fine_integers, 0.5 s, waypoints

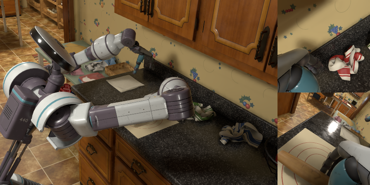R 669 -83 956, 0 0 -100, 4 100 0, 32, tips 21 32 153, 30 84 154, 6 83 154. L 813 170 1110, 0 0 -100, -100 0 0, 119, tips 22 14 152, 30 -130 154, 6 -130 154. Base. Camera -399 -1274 1957, 56 68 -47, 79 -61 6
66929,-8269,95645,550,31390,15,3157,2135,3162,15277,2973,8382,15414,600,8335,15448,81279,17016,110995,22217,-22201,-4,11900,2155,1360,15192,2990,-12964,15358,580,-13016,15447,0,0,0

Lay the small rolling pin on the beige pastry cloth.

66484,-8291,94999,549,31393,14,1679,2335,4762,14977,2956,7254,15132,613,7708,15256,81280,17020,110990,22216,-22200,-5,11900,2155,1360,15192,2990,-12964,15358,580,-13016,15447,6,1,0
